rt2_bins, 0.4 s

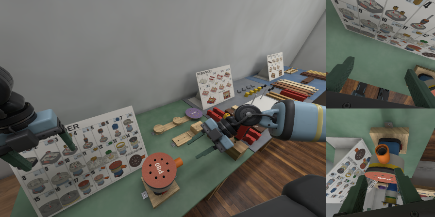R 384 -211 184, 6 74 -67, -92 -22 -33, 46. L 421 221 278, -1 0 -100, 36 -93 0, 85. Base. Head -16 36. Camera 167 -24 567, 77 -22 -59, -28 -96 0

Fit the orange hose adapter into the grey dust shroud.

1 128 128 128 128 128 128 148 128 128 128 128 128 128 57 128 128 128 128 128
